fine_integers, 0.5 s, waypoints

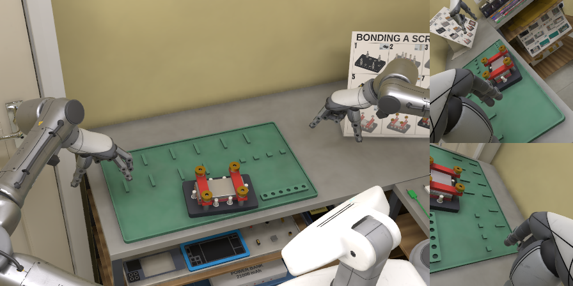R 614 -313 998, 1 0 -100, 71 70 1, 74, tips 9 -10 133, 17 112 134, 7 47 80, -11 43 71. L 620 291 999, 0 0 -100, -1 100 0, 104, tips 9 10 133, 26 -113 135, 6 -113 136, -11 -44 71. Base. Camera -352 408 2049, 67 -27 -69, -33 -94 5
61401,-31343,99842,12071,28968,79,7377,874,-1015,13301,1670,11240,13424,704,4723,7974,-1077,4316,7079,62037,29127,99921,84,-31414,-57,10370,873,1022,13297,2567,-11261,13452,649,-11262,13550,-1107,-4388,7081,0,0,0

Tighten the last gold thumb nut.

done
